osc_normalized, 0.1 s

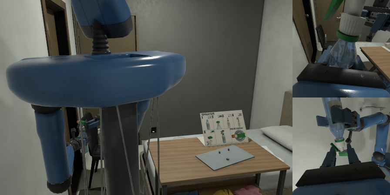R 532 -49 1182, -24 97 -9, -97 -24 0, 36. L 547 -20 1091, 76 -63 -17, -64 -77 0, 57. Base. Camera -806 287 1735, 83 -49 -27, -51 -86 -2

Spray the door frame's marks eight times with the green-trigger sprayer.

[0.000, 0.000, 0.000, 0.000, 0.000, 0.000, 0.23, 0.000, 0.000, 0.000, 0.000, 0.000, 0.000, 0.03, 0.074, -0.032, 0.006]
